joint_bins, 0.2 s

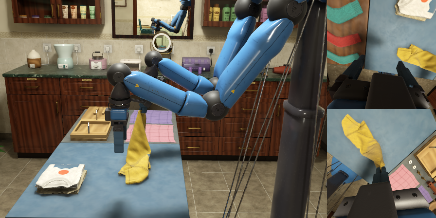R joints -12 13 108 -1 -110 -45, 525 -121 217, 19 3 -98, 82 -55 14, 3. L joints 4 28 87 0 -115 -4, 584 248 221, 0 0 -100, 0 -100 0, 94. Torso joints 784. Base. Camera 473 1234 644, -3 -95 -30, -100 2 2

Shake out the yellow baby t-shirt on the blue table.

132 127 126 129 128 129 0 128 128 128 128 128 128 255 128 128 128 128
